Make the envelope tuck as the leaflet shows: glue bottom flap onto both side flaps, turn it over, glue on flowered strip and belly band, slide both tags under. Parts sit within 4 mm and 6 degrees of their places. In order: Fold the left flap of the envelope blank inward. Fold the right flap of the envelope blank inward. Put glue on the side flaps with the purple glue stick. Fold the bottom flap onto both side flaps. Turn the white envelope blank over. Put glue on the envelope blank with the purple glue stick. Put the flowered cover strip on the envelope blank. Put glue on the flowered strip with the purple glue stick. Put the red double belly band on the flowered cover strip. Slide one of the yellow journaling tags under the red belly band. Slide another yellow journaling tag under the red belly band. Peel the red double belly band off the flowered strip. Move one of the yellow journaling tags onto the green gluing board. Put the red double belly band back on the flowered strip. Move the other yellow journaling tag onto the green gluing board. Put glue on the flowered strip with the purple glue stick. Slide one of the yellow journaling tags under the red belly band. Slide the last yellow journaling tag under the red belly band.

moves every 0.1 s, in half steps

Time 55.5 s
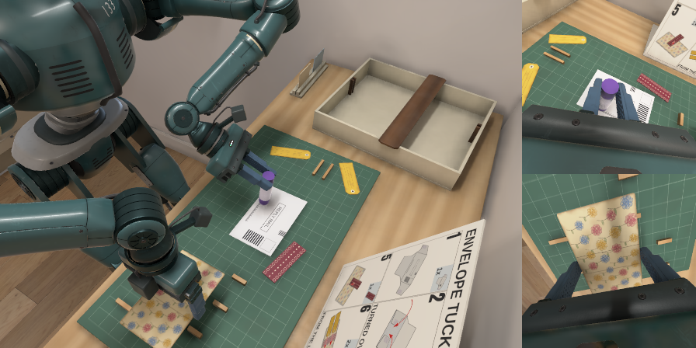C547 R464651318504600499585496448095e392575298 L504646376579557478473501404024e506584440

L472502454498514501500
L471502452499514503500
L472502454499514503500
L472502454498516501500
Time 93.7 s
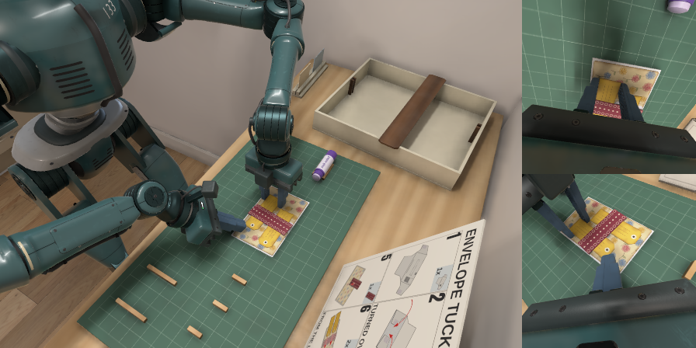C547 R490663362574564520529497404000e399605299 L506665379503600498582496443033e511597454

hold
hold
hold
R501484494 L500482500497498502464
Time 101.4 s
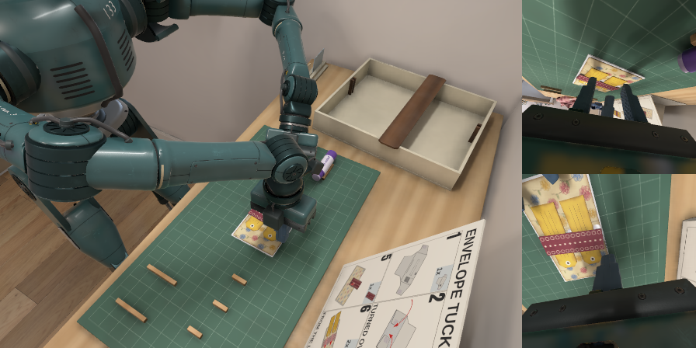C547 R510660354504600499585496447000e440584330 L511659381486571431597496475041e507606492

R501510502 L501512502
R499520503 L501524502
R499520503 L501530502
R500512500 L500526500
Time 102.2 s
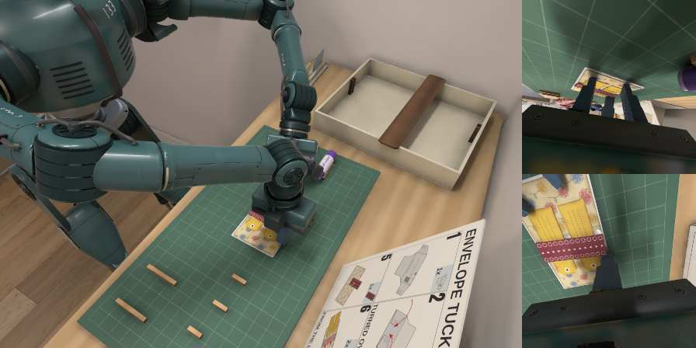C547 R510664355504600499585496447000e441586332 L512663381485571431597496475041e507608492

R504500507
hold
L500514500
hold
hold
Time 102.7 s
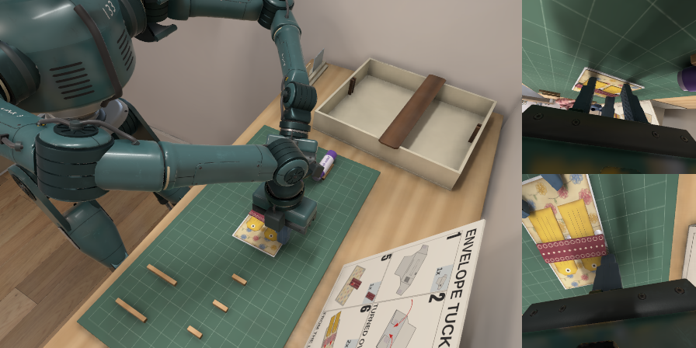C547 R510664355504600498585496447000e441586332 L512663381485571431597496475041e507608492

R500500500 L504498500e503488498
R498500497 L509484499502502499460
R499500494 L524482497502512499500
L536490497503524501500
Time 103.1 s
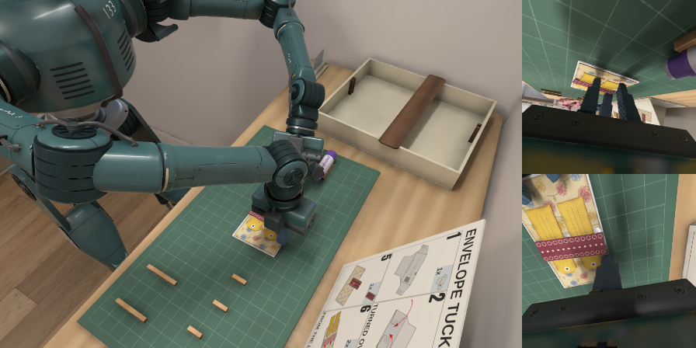C547 R510664355504600499585496447000e440586331 L514661381483571432596496472027e508607490

L542496495502532503500
L542498495502534503500
L532506495501528502500
L518512496500518500500
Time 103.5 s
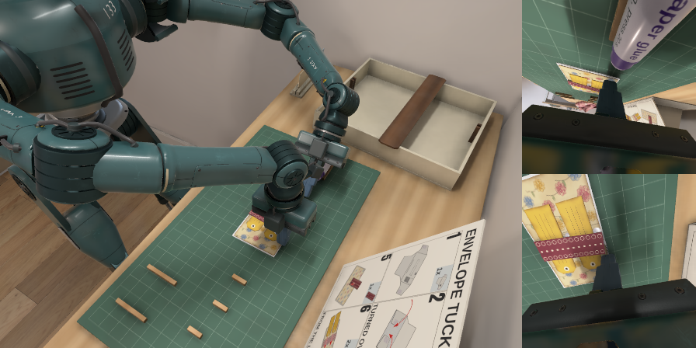C547 R510664355504600499585496447000e440586331 L523662380465572440586499449000e509610481

L508518498500508500500
L502520499
L499520498
L499518498
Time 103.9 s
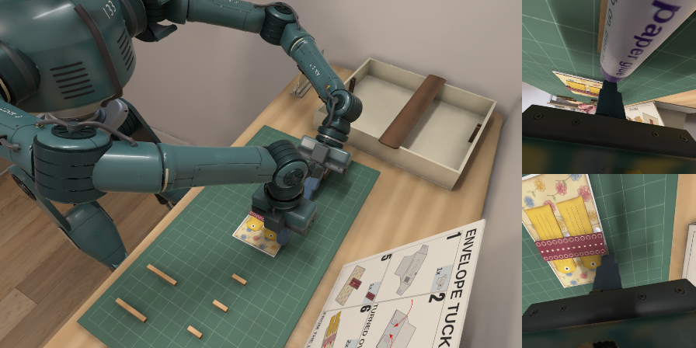C547 R510664355504600499585496447000e440586331 L523664380464571440585499447000e509612478

hold
hold
hold
L499518498
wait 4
R503502498
hold
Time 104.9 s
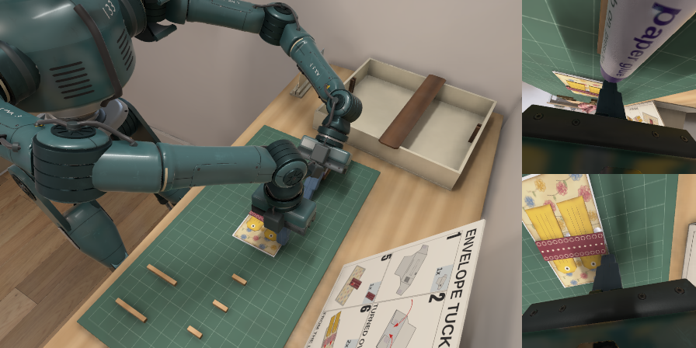C547 R510664355504600499585496447000e440586331 L523664380464571440585499447000e509612478

hold
hold
R504502500500498500500
R506502501
R505502504
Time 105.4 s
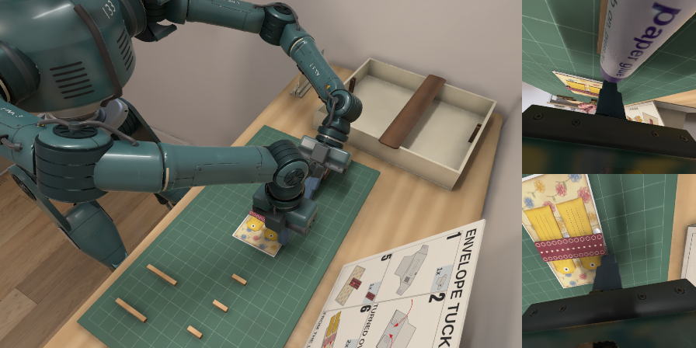C547 R511664355504600499585496448000e441587332 L523664380464571440585499447000e509612478

R505502504
R505502504
R506502506
R506502506
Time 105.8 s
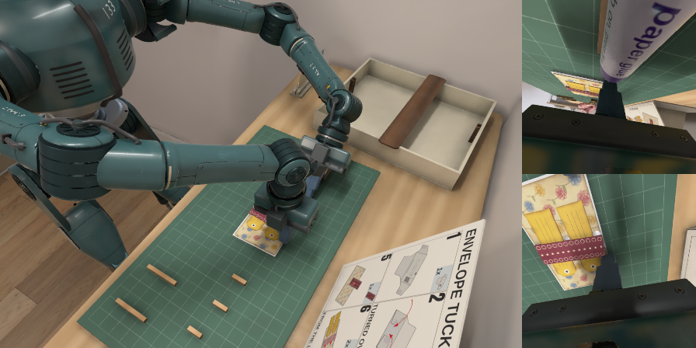C547 R511664356504600499585496448000e441587333 L523664380464571440585499447000e509612478

R505502509
R506502510
R506502510
hold
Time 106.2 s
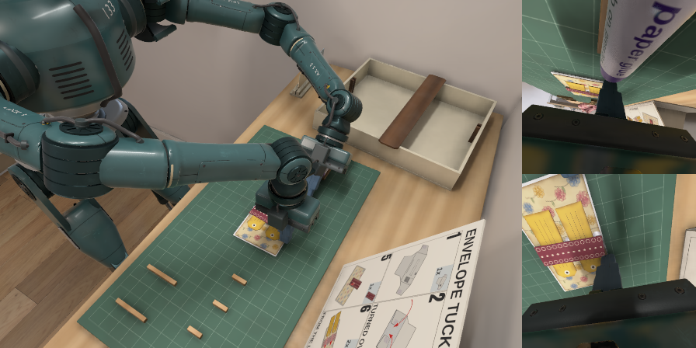C547 R512664356503600498585496448000e442587334 L523664380464571440585499447000e509612478

hold
hold
R505502511
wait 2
R506502513 L498518497
L497518495
R505504516
R506504517 L496518493
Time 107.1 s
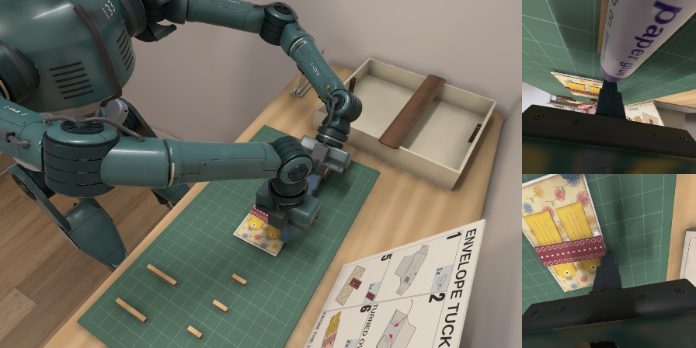C547 R512664356503600497585496448000e442587334 L523664380464571440585499447000e509612478

hold
R505502520
hold
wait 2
R507504519 L494518490
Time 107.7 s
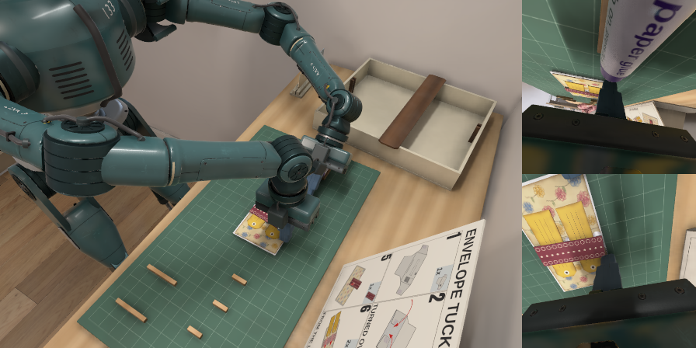C547 R512664356503600497585496448000e442587335 L523664380464572440585499447000e509612478

R508504521
R509504523 L493518488
R510504524 L492518486
L491518485
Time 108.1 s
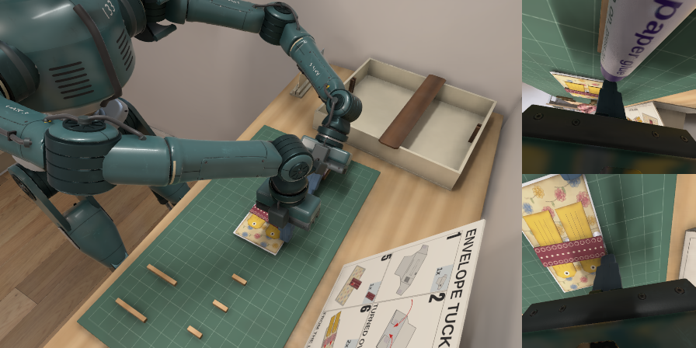C547 R512664356503600496585496448000e443587335 L523664380464572441585499447000e509612478

R510504527 L490518483
hold
R509506530
hold
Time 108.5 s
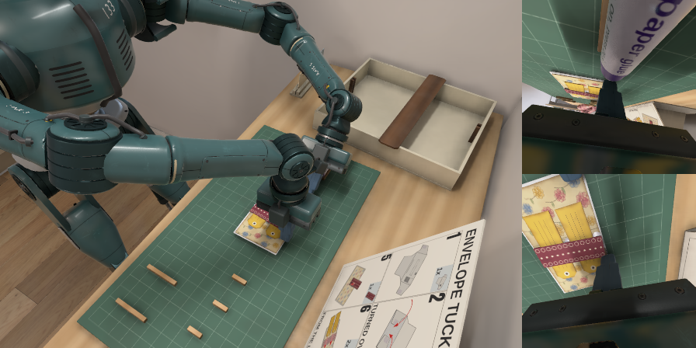C547 R512664356502600496585496448000e443587336 L524664380464572441585499447000e509611478

hold
hold
R512506530 L489518481
L487518480
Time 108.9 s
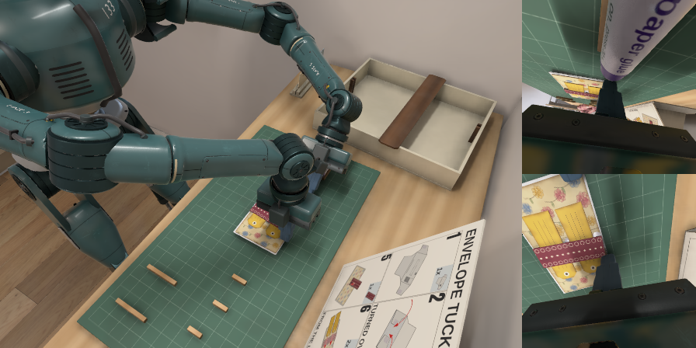C547 R512664357502600496585496448000e443587336 L524664380465573441585499447000e509611478

R511506533 L485520476
R512506535 L484520474
R513506537 L483520473
R514508538
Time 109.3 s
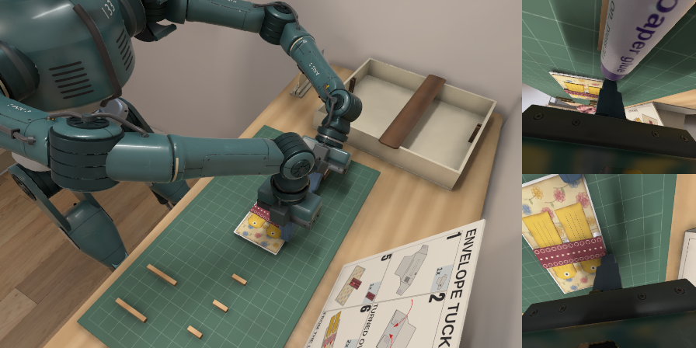C547 R512664357502600495585496447000e443587337 L524664380465573441585499448000e509611477

R515508540 L482522471
R514508543
hold
hold
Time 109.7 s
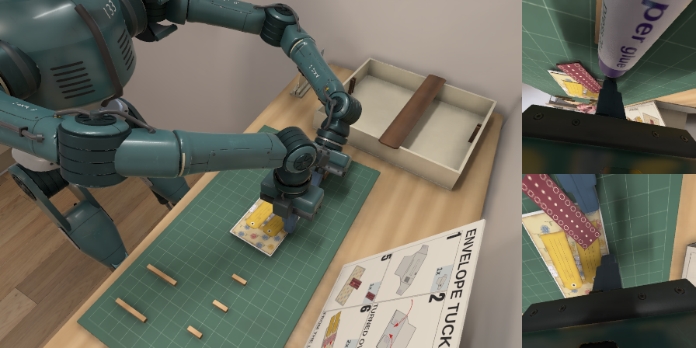C547 R514664362503600498586496449000e444588339 L523664378464572440585499447000e509612476

hold
hold
R501498497 L491518494
R500490496502500499540 L495516496
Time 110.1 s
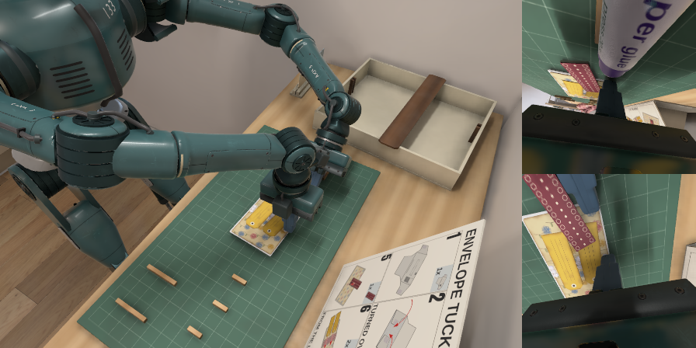C547 R514664362504600499586496448000e444588338 L523664377464572440585498448000e509612476

R496484493502500499540 L496512498
R493478493500500500540 L500510500
R489472493501500502540 L501506502
R483468492501500502540 L505502504
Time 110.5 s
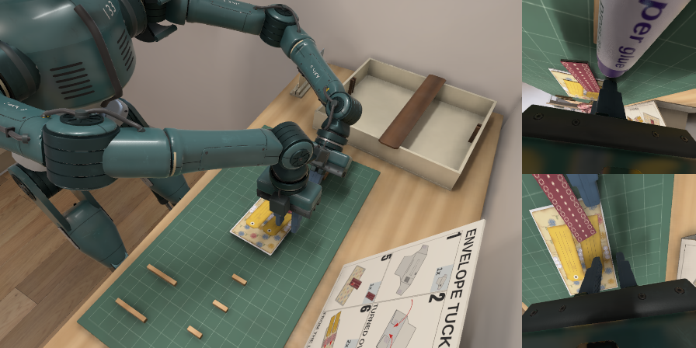C547 R512660361504600499586496448024e442584335 L523664377464572440585499447000e509612476

R478468490500500500540 L505496504
R479470492500500500540e483468480 L506490506
R487480494500500500540 L503478505
R494494499500500500540 L502466508502500499500
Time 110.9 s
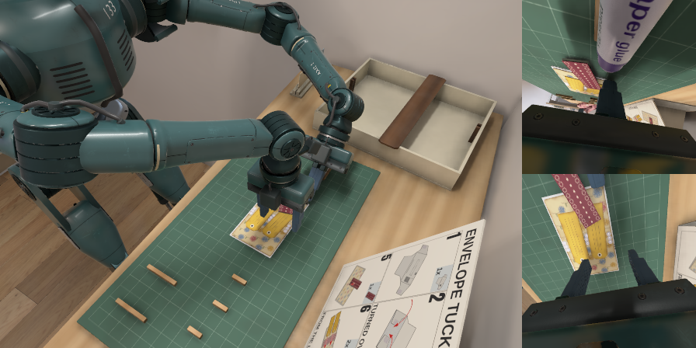C547 R508653359504600499586496448065e439578331 L524662379464572440585499447000e509611477

R498502501501500502540 L501458525505500497500
R500502500500500500536 L498452546509500495500
L492448571514500492500
L489450582517502490500
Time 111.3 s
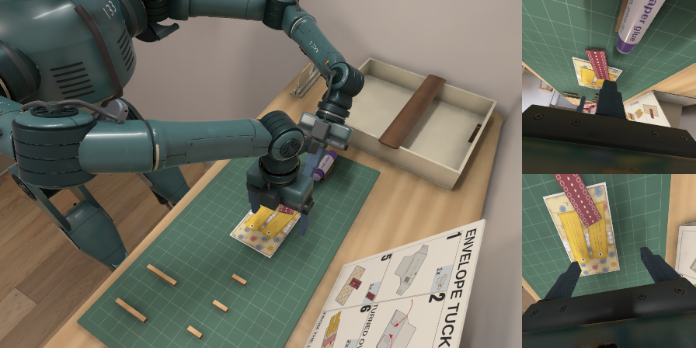C547 R508653359504600499586496449101e439578331 L523651388467577445585498447000e509603486

L491468555512502493500
L495490519
hold
hold
